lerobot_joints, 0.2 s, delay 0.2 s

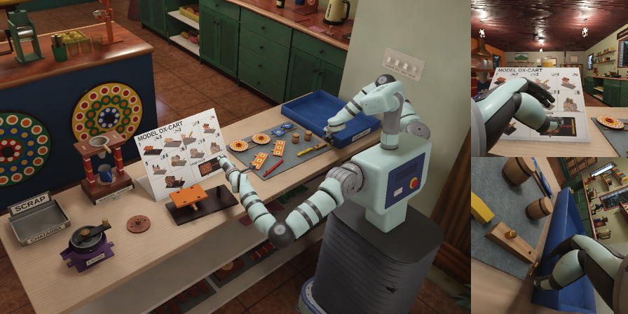R joints 119 50 -130 110 -141 77 -95, 530 -242 845, -11 -31 -94, 95 -32 0, 25, tips 12 13 105, 13 66 105, 5 37 62. L joints -3 68 15 109 83 -18 44, 533 423 979, 61 -60 -52, -79 -42 -44, 30, tips 13 -18 104, 18 -60 105, 3 -60 105. Torso joints 193. Base. Camera -628 1283 2088, 63 -49 -60, -59 -81 4
{"right_j1.pos": 118.7, "right_j2.pos": 50.4, "right_j3.pos": -130.0, "right_j4.pos": 110.4, "right_j5.pos": -141.5, "right_j6.pos": 77.4, "right_j7.pos": -94.8, "right_grip.pos": 32, "right_thumb_x.pos": 12.3, "right_thumb_y.pos": 13.1, "right_thumb_z.pos": 104.9, "right_index_x.pos": 12.6, "right_index_y.pos": 65.7, "right_index_z.pos": 105.4, "right_middle_x.pos": 5.1, "right_middle_y.pos": 36.7, "right_middle_z.pos": 62.4, "left_j1.pos": -3.3, "left_j2.pos": 68.2, "left_j3.pos": 15.4, "left_j4.pos": 108.8, "left_j5.pos": 83.2, "left_j6.pos": -18.0, "left_j7.pos": 44.2, "left_grip.pos": 37, "left_thumb_x.pos": 12.5, "left_thumb_y.pos": -17.8, "left_thumb_z.pos": 104.3, "left_index_x.pos": 17.7, "left_index_y.pos": -60.4, "left_index_z.pos": 105.1, "left_middle_x.pos": 3.5, "left_middle_y.pos": -60.4, "left_middle_z.pos": 105.2, "t1.pos": 192.8, "forward.pos": 0.0, "left.pos": 0.0, "turn_left.pos": 0.0}

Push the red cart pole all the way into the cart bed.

{"right_j1.pos": 118.4, "right_j2.pos": 49.9, "right_j3.pos": -130.2, "right_j4.pos": 110.2, "right_j5.pos": -141.7, "right_j6.pos": 77.7, "right_j7.pos": -94.6, "right_grip.pos": 32, "right_thumb_x.pos": 12.2, "right_thumb_y.pos": 12.7, "right_thumb_z.pos": 104.5, "right_index_x.pos": 12.5, "right_index_y.pos": 66.3, "right_index_z.pos": 105.4, "right_middle_x.pos": 5.2, "right_middle_y.pos": 36.7, "right_middle_z.pos": 62.5, "left_j1.pos": -3.3, "left_j2.pos": 68.2, "left_j3.pos": 15.4, "left_j4.pos": 108.7, "left_j5.pos": 83.3, "left_j6.pos": -18.0, "left_j7.pos": 44.1, "left_grip.pos": 37, "left_thumb_x.pos": 13.0, "left_thumb_y.pos": -18.1, "left_thumb_z.pos": 104.0, "left_index_x.pos": 17.7, "left_index_y.pos": -60.6, "left_index_z.pos": 105.1, "left_middle_x.pos": 3.5, "left_middle_y.pos": -60.0, "left_middle_z.pos": 105.0, "t1.pos": 192.8, "forward.pos": 0.0, "left.pos": 0.0, "turn_left.pos": 0.0}
